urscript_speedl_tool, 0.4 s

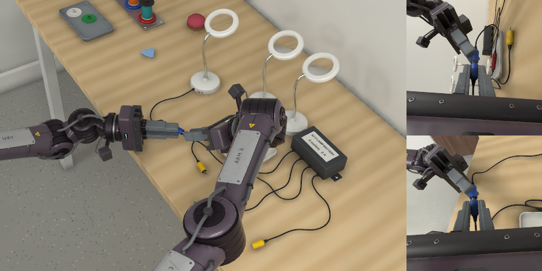R 17 1022 943, -76 53 37, 58 31 75, 13. L -28 1031 962, 100 -4 -7, 4 100 3, 13. Camera 1106, 3 74 68, 100 -4 0

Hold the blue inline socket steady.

speedl(in_tool([0.009, -0.006, 0.016, 0.01, 0.00, 0.00]), a=5) # right
rq_move(255) # right
speedl(in_tool([0.025, -0.001, 0.024, 0.00, 0.04, 0.00]), a=5) # left
rq_move(254) # left
